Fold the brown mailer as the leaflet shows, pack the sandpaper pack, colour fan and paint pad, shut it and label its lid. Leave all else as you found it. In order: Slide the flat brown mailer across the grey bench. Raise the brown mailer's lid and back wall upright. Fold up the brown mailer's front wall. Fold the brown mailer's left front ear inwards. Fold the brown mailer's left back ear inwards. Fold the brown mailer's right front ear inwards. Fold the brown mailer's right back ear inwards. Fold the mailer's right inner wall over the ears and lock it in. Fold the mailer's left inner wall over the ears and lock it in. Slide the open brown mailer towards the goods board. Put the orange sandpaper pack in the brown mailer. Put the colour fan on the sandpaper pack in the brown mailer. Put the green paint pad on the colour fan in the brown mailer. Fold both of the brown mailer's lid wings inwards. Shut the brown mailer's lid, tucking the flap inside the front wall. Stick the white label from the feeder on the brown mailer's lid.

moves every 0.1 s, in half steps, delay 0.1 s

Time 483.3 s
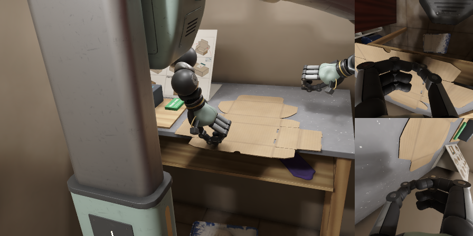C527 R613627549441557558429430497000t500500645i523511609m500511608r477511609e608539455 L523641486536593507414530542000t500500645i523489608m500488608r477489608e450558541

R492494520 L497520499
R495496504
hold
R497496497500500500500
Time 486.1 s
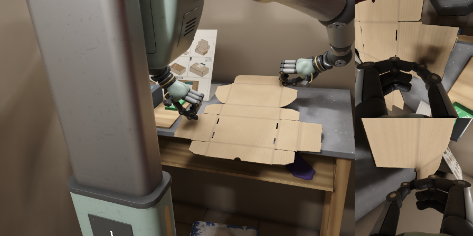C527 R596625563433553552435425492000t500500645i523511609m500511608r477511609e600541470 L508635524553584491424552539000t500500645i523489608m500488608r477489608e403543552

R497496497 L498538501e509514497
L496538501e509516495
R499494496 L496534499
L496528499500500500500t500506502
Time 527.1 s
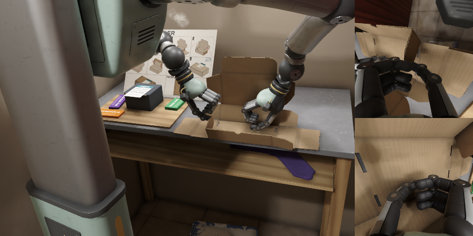C527 R557643509453588510420453538000t500503643i523511609m500511608r477511609e589533443 L519630514545588483419548534000t500499644i523489608m500488608r477489608e414574535

hold
Rt500465511 L501502502
hold
hold
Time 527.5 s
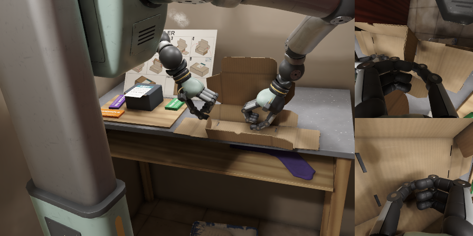C527 R557643509453588510420453537000t500503643i523511609m500511608r477511609e589533443 L518630514545588485419547535000t500500644i523489608m500488608r477489608e413573535

Rt500464511
L499502503
hold
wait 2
Rt500465510 Le499488512
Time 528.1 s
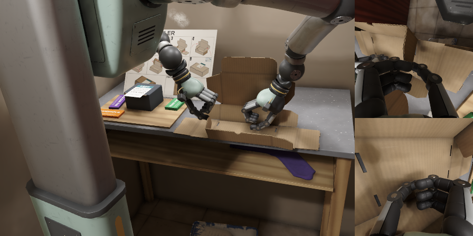C527 R557643509453588510420453537000t500503643i523511609m500511608r477511609e589533443 L518630514545588485419547535000t500500644i523489608m500488608r477489608e413573535

Le501468533
Le504452547
L500502504e506446551
L500500504e509442549
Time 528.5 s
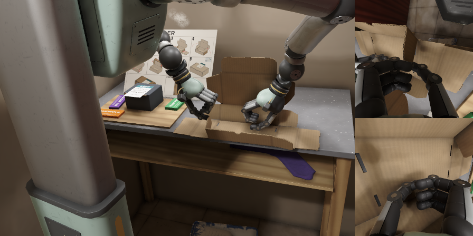C527 R557643509453588510420453538000t500503643i523511609m500511608r477511609e589532443 L518630514545588485419547536000t500500645i523489608m500488608r477489608e413567541

L500500504e513442543
Le516440539
L500500504e519438537
L500500504500500500500e524438533
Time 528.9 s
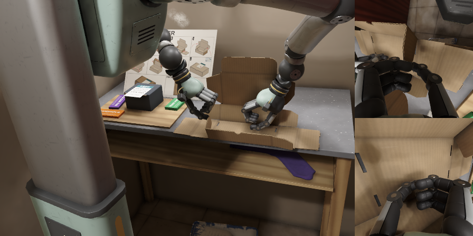C527 R557643509453588510420453538000t500503643i523511609m500511608r477511609e589532443 L518630514544588485419547536000t500500645i523489608m500488608r477489608e416555550

Le526436529
L501498502e531436525
Rt500464511 L501498502500500500500e533436521
L502500504e538434517
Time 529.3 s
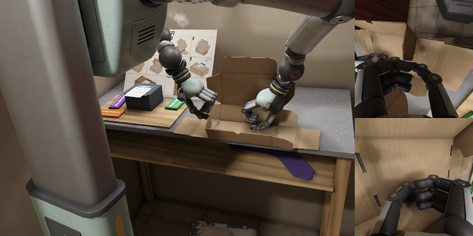C527 R557643509453588510420453538000t500503643i523511609m500511608r477511609e589532443 L518630514544588485419547536000t500500645i523489608m500488608r477489608e422541557

L502500504e539436511
Le541438506
L502500504e539442502
Le525464501
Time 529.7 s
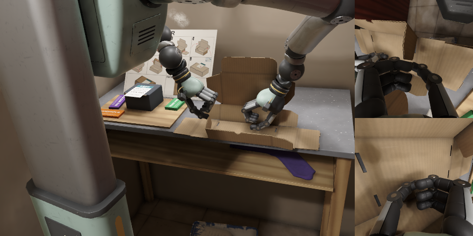C527 R557643509453588510420453537000t500503643i523511609m500511608r477511609e589532443 L518630514544588485419547536000t500500645i523489608m500488608r477489608e431527559

hold
L498500501500500500500
hold
hold
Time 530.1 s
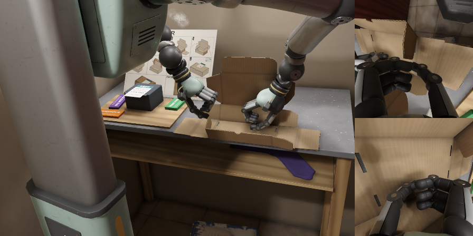C527 R557643509453588510420453537000t500503643i523511609m500511608r477511609e589533443 L517630514544588485419547535000t500500645i523489608m500488608r477489608e434522559

L493502513510504488500
L484502526519510477500e443518511
L478502531522512473500e415540510
L476502532524514472500e405550503
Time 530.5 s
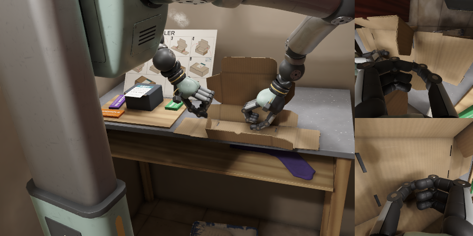C527 R557643509453588510420453537000t500503643i523511609m500511608r477511609e589533443 L516630518553584491426552544000t500500645i523489608m500488608r477489608e428524561

L478504536523516475500e411544498
L482506539523518475500e413542493
L482508540520520474500e420536489
L482510545519522475500e430530486
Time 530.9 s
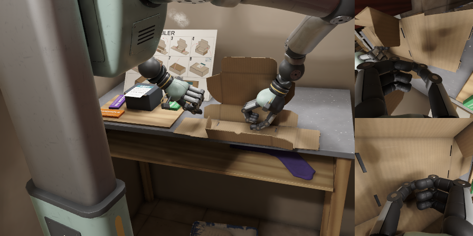C527 R557643509453588510420453537000t500503643i523511609m500511608r477511609e589532443 L512630526568573497443556561000t500500645i523489608m500488608r477489608e409534561

L489514557519524477500e449522488
L501518564518520477500
L526526572514512484500
L550528562509506491500
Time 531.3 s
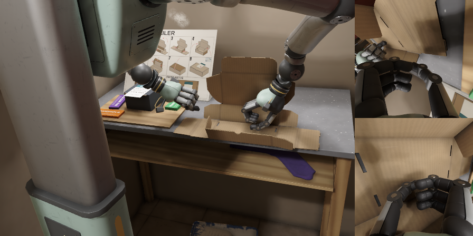C527 R557643509453588510420453538000t500503643i523511609m500511608r477511609e589533443 L511633539579561495463554575000t500500645i523489608m500488608r477489608e398539558

L558518517502498499500
L549504468496490506500e546512497
L526492449495480512500e527502500
L505486453492472515500e512500501
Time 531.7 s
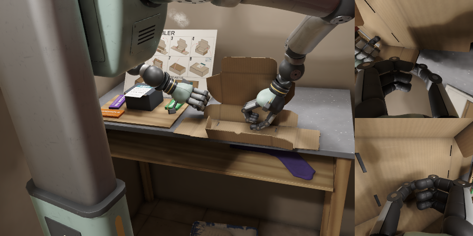C527 R557643509453588510420453537000t500503643i523511609m500511608r477511609e589532443 L521636540579561498460554574000t500500645i523489608m500488608r477489608e407543557

L499486458489468519500e513502500
L507486456489468519500t500499500e530502498
L523490452489472522500
L537492450489478523500t500498500
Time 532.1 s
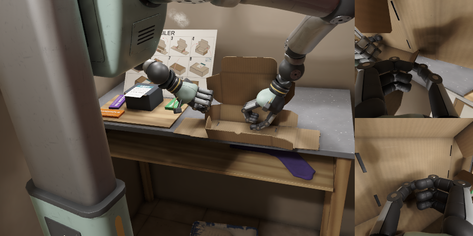C527 R557643509453588510420453538000t500503643i523511609m500511608r477511609e589532443 L522633531569572510438552559000t500501645i523489608m500488608r477489608e411543557

L557496453489486519500
L572504465488492513500e587514476
L571512486491486505500e574518473
L556514505495480498500e548520475
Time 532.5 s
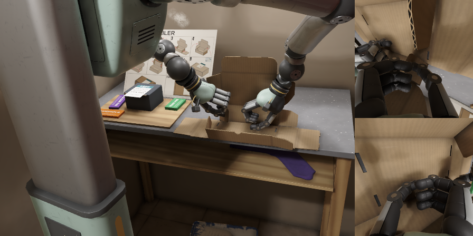C527 R557643509453588510420453537000t500503643i523511609m500511608r477511609e589532443 L534633522559580510427548548000t500500645i523489608m500488608r477489608e428546553

L504504503498494501500t500499500
L450488494502512504500
L421484491497516504500
L418484488489512501500
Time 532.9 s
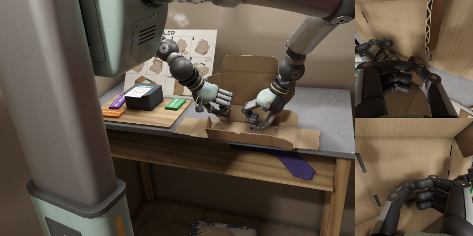C527 R557643509453588510420453537000t500503643i523511609m500511608r477511609e589532443 L532633521558581510426548547000t500499645i523489608m500488608r477489608e430547552

L432488490487506500500t500501500
L451494491489502501500e454488512
L476500497
hold
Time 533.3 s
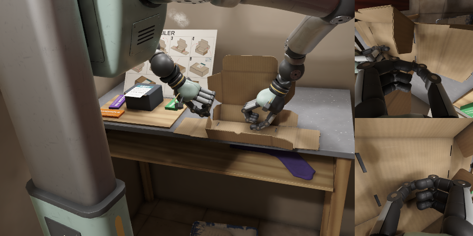C527 R557643509453588510420453538000t500503643i523511609m500511608r477511609e589533443 L518630519558581502427551546000t500500645i523489608m500488608r477489608e416544556

L502500499
hold
hold
R496524497 L502498504
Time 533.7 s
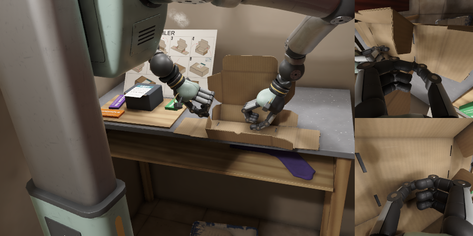C527 R557643509453588510420453537000t500503643i523511609m500511608r477511609e589533443 L518630519558581502427551546000t500500645i523489608m500488608r477489608e415543557

R495510496 L503494505499500498500
R497496495t500465510 L503490505500502496500
R499484494 L501486506502502495500
R503476492 L501482506
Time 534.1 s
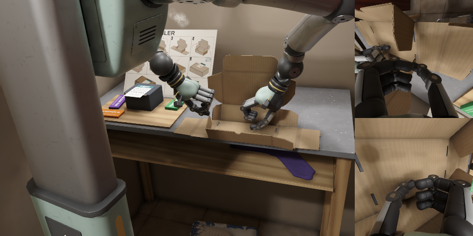C527 R556641510453588510420453537001t500493648i523511609m500511608r477511609e589532443 L519629520560580501429552547000t500500645i523489608m500488608r477489608e414543557

R503470492 L503480505502502495500
R502468490506500495500t500489502 L505480506502502495500
R497464490520500487500t500502499 L506482508502502495500
R496464488528500485500t500523494e519476427 L511484508502502495500
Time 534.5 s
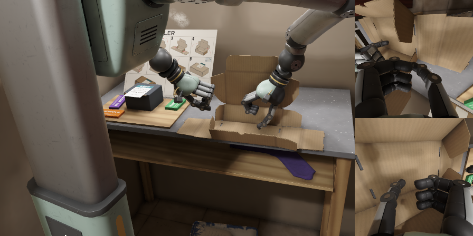C527 R557635508456589513419454536022t500471653i523511609m500511608r477511609e591528438 L520625522562578501431554548000t500500645i523489608m500488608r477489608e412541558

R496462488530502485500t500525493 L513486507502502495500
R497464490530502485500t500521494 L514492506502500495500
R498466496531502482500t500514495 L514496506500500496500
R501464502531502482500 L515498503
